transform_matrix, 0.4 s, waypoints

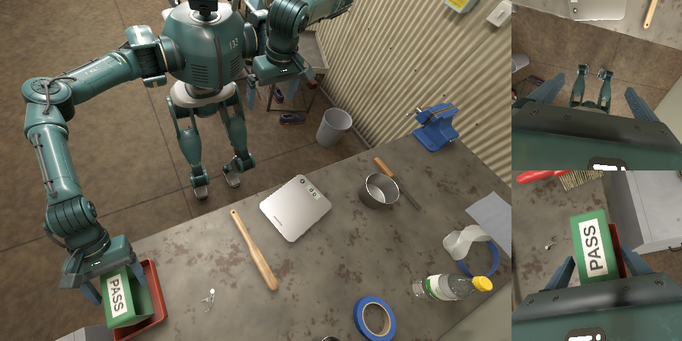R 673 -444 140, 58 0 -82, 0 -100 0, 85. L 415 45 327, 0 0 -100, 0 -100 0, 110. Camera 810 -242 765, -41 30 -86, 43 90 11
right matrix: 0.815 -0.004 0.579 0.673 -0.006 -1.000 0.002 -0.444 0.579 -0.005 -0.815 0.140; gripper: 0.085
left matrix: 1.000 0.000 0.002 0.415 0.000 -1.000 0.000 0.045 0.002 0.000 -1.000 0.327; gripper: 0.110

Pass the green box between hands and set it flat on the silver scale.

right matrix: 0.812 -0.003 0.584 0.673 -0.007 -1.000 0.004 -0.445 0.584 -0.007 -0.812 0.139; gripper: 0.045
left matrix: 1.000 0.000 0.002 0.414 0.000 -1.000 0.000 0.045 0.002 0.000 -1.000 0.328
